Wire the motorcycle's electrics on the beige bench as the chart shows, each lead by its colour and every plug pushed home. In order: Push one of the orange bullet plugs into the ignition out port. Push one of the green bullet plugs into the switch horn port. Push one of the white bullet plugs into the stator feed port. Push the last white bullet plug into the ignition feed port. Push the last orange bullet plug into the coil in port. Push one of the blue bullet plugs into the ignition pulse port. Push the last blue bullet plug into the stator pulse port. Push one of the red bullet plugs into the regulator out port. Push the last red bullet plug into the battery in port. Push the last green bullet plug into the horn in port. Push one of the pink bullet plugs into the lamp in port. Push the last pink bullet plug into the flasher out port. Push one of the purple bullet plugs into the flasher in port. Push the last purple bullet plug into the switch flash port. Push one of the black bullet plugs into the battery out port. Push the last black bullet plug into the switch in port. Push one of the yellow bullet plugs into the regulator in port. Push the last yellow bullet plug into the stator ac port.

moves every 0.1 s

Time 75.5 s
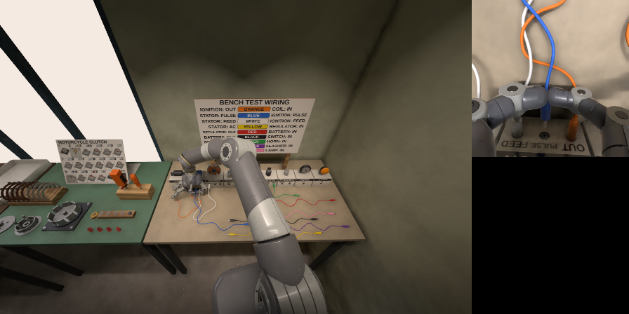C543 R435718402499600494400498494000t500485658i530626656m500506660r470628653e500593355

R500501502501500500500
hold
hold
hold
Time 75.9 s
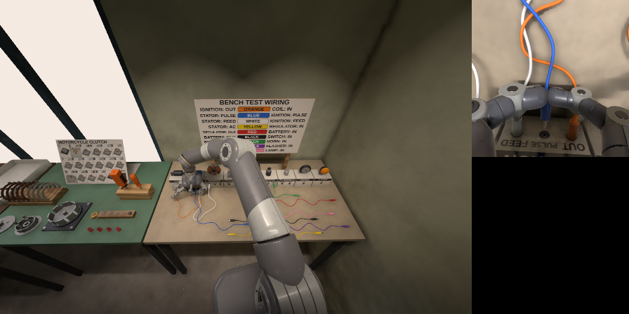C543 R435718403499600495400498494000t500485658i530626656m500506660r470628653e499593355

R500500503
R500500506
R500501507
R500501507
